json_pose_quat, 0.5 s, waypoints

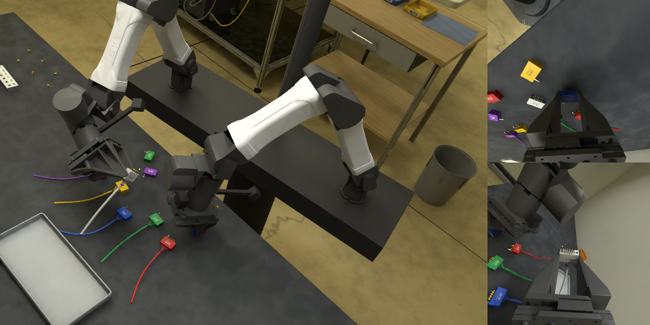R 500 -66 985, 35 92 -17, 64 -10 76, 31. L 391 59 820, 17 -15 -97, 54 84 -4, 31. Camera 922 369 1659, -65 -30 -70, -57 80 19
{"right": {"position": [0.500, -0.066, 0.985], "rotation": [0.107, -0.383, -0.662, -0.636], "gripper": 0.031}, "left": {"position": [0.391, 0.059, 0.820], "rotation": [0.105, 0.280, 0.953, -0.049], "gripper": 0.031}}

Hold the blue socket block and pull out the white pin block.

{"right": {"rotation": [0.107, -0.384, -0.662, -0.635], "gripper": 0.026}, "left": {"position": [0.392, 0.059, 0.813], "rotation": [0.113, 0.285, 0.951, -0.039], "gripper": 0.026}}
